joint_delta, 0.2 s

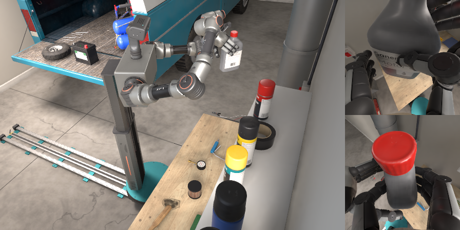R joints 112 24 -64 88 -100 87 -49, 594 -17 1520, 65 36 -67, 45 -89 -5, 51, tips 0 -36 145, 23 32 146, 0 33 146, -23 32 146. L joints 80 17 -28 96 -110 93 -82, 582 14 1480, 48 -68 -55, -81 -58 1, 126, tips 0 73 145, 23 -74 146, 0 -72 147, -23 -72 147. Torso joints 851. Base. Camera 446 -1397 2193, -11 76 -64, 99 10 -6

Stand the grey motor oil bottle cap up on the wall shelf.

R503500501502501502503485t500529491i500483496m500483496r500483496 L516521518517529525513500t500502500i500500500m500498500r500497500 B500500500
